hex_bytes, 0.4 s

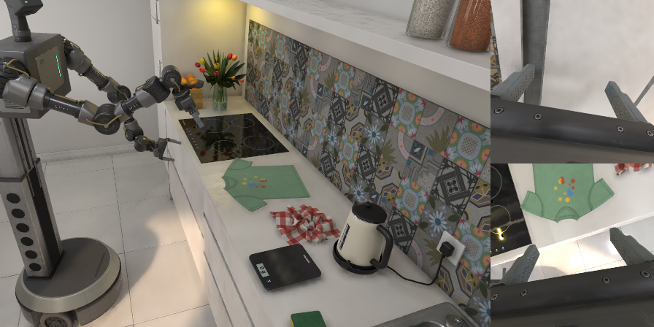R -160 602 1404, 48 87 13, 26 0 -97, 110. L -361 1057 1944, 87 36 32, -34 93 -12, 110. Base. Camera 1323, 3 50 87, 100 -6 0

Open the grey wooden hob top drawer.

8008008008008008000007F4813880800800800000800800800
